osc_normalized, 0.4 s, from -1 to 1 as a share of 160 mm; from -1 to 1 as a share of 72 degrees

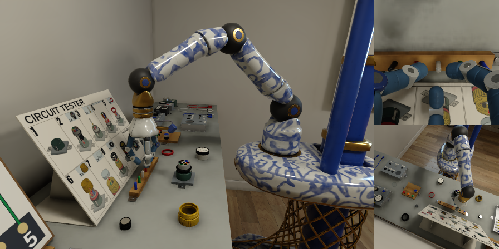R 530 261 72, 0 0 -100, 45 89 0, 25, tips 0 -20 146, 18 10 145, -18 10 145. Base. Camera 301 856 390, 15 -94 -29, -99 -17 3

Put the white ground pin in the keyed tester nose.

[0.040, 0.015, -0.049, 0.000, 0.000, 0.000, 0.86, 0.000, 0.020, -0.003, -0.027, -0.018, -0.012, 0.030, -0.013, -0.012, 0.000, 0.000, 0.000]
